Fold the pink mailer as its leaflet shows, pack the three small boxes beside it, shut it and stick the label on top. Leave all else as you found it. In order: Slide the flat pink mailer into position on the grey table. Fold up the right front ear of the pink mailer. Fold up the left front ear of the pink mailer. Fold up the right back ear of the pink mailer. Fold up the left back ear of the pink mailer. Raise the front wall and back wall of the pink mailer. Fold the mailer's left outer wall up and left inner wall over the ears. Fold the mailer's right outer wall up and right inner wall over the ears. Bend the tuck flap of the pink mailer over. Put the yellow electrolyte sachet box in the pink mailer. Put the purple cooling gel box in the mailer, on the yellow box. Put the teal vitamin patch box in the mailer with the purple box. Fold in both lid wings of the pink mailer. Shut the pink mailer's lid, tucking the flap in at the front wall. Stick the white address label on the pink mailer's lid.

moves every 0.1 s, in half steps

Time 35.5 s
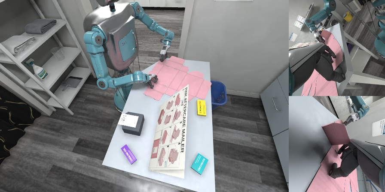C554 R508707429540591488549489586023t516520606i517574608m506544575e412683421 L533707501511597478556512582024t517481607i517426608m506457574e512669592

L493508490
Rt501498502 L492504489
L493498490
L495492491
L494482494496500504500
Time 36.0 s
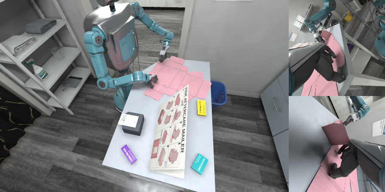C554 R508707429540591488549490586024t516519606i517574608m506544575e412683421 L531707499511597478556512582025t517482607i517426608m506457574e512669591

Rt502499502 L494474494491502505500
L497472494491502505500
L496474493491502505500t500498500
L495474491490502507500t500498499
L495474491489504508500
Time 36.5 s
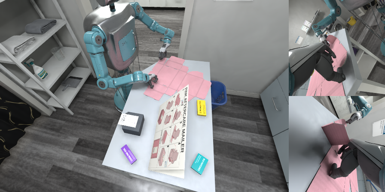C554 R508707429540591488549490587024t516519606i517574608m506544575e412683421 L530700498506595471556521580025t517481607i517426608m506457574e512669592

L499482496
L506490503
Rt503499502 L512502513501498499500
L515516519504498496500
L511530514507498496500
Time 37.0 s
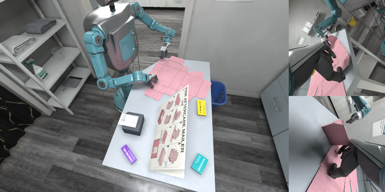C554 R508707429540591488549490587024t516519607i517574608m506544575e412683421 L532700500506595470556522580023t517480606i517426608m506457574e512668593

Rt503499501 L506536506509498495500
L500534494507498496500t500501501
L493524484506498497500
L485512476506498497500
R500508500 L481500469507498496500
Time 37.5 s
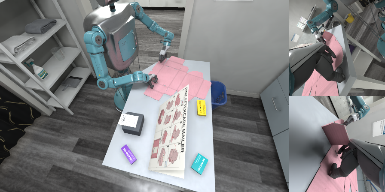C554 R508707429540591488549490587024t516520606i517574608m506544575e412683421 L530707497509597476556515582024t517481607i517426608m506457574e512670591

L479484467510498493500
L484470471511498492500
L485466473510498493500t500499499
L484466471
Rt503499502 L481470471496506504500
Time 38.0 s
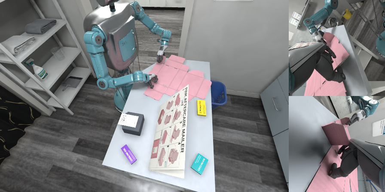C554 R508707429540591488549490587024t516520606i517574608m506544575e412683421 L525699489514597483555507583024t517481606i517426608m506457574e516671582

L478476471489512508500
L478484471481516512500
Rt504499501 L477490470478520515500
L477496470478520518500
L477502470478522518500
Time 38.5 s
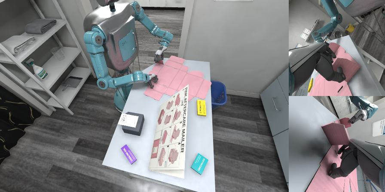C554 R508707429540591488549490587024t517520606i517574608m506544575e412683421 L518696481497594465566528570024t517481606i517426608m506456574e515673577

L479514473477522519500t499499499
L482522476480520519500
L486524483487512512500
L490524487494504506500t501500500
Rt504498502 L495520491
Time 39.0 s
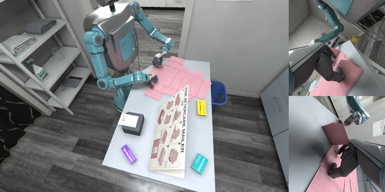C554 R508707429540591488549490587024t517520606i517574608m506544575e412683421 L514701475482587455569544557023t516480605i517426608m506456574e512677572

R499506501 Lt501501501
R499488501 L506486506504494496500
R499466501 L515460516510486490500
R500444500t501500500 L524446527514478486500e516480531
R500434500t497501499 L529444536517476486500t499500500
